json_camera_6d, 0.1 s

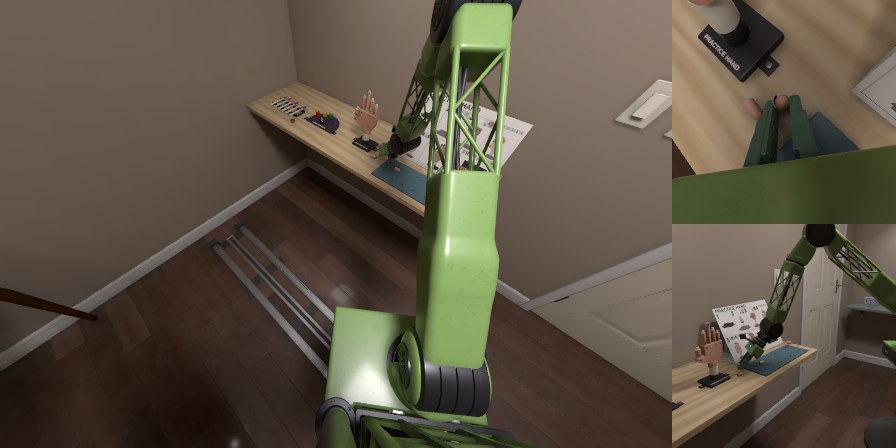R 230 -346 1104, -16 -10 98, 97 -19 14, 16. Base. Camera 725, 0 -58 -82
{"arm": {"position": [0.230, -0.346, 1.104], "rotation": [-0.173, -0.977, -0.125, 0.973, -0.190, 0.135], "gripper": 0.016}, "base": [0.000, 0.000, 0.000]}

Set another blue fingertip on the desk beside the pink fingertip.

{"arm": {"position": [0.231, -0.338, 1.116], "rotation": [-0.173, -0.974, -0.144, 0.970, -0.194, 0.143], "gripper": 0.000}, "base": [0.000, 0.000, 0.000]}
